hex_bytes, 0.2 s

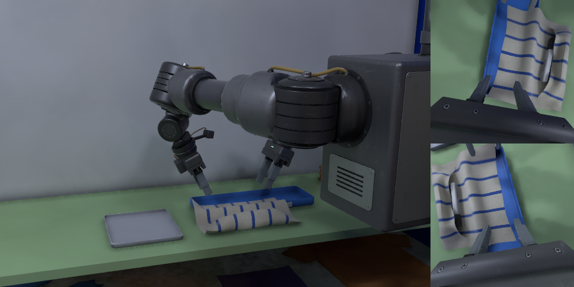R 150 456 1431, -41 91 -12, -29 0 96, 50. L -28 458 1374, 41 90 12, 29 -1 -96, 50. Base. Camera 524, 0 23 97, 100 -1 0

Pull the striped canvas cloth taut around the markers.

7A68128BA8008008008A87AC7FC8AF8008008008BC800800800
